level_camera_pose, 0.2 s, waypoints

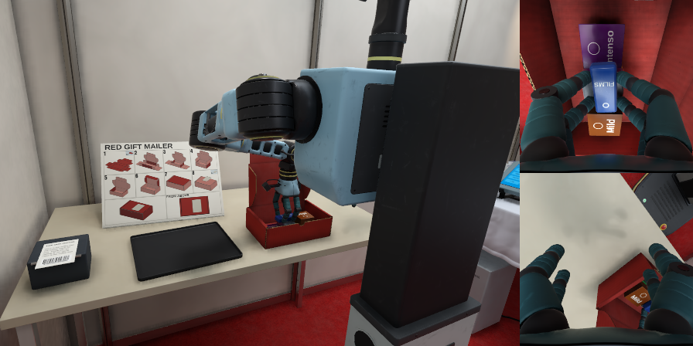R 334 367 992, 0 100 0, -36 0 -93, 100, tips 18 -58 132, 19 58 132, -19 58 132, -19 -58 132. L 105 425 938, 0 100 0, -41 0 91, 26, tips 19 18 131, 19 -24 132, -19 -22 132, -19 21 131. Base. Camera 1273, 1 28 96, 100 -4 0
R584592498500600500464500407100t500500500i500500500m500500500r500500500 L526606484500600500459500591026t500500500i500500500m500500500r500500500 B500500500

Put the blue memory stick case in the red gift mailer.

R584592498500600500464500407084t500510499i500490499m500490499r500510499 L526598484500600500459500591032t500504500i500496500m500496500r500504500
